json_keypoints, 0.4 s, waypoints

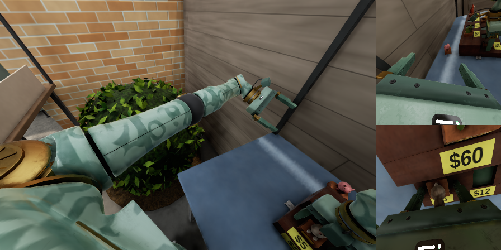R 425 -197 828, -1 0 -100, -47 -88 0, 72. L 686 -15 977, -2 -95 -31, -86 18 -47, 110. Base. Camera 175 50 1280, 58 44 -68, 60 -80 0
{"right": {"points": [425.9, -197.5, 948.1, 446.2, -156.6, 828.1, 403.2, -237.5, 828.2]}, "left": {"points": [688.6, 99.3, 1014.9, 629.8, -3.1, 946.5, 741.9, -26.2, 1008.0]}, "base": [0.0, 0.0, 0.000]}

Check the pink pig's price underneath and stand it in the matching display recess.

{"right": {"points": [443.1, -204.7, 1035.0, 472.2, -169.8, 914.9, 411.8, -238.6, 915.1]}, "left": {"points": [688.6, 99.4, 1014.9, 629.8, -3.0, 946.5, 741.9, -26.0, 1008.1]}, "base": [0.1, 0.0, 0.000]}
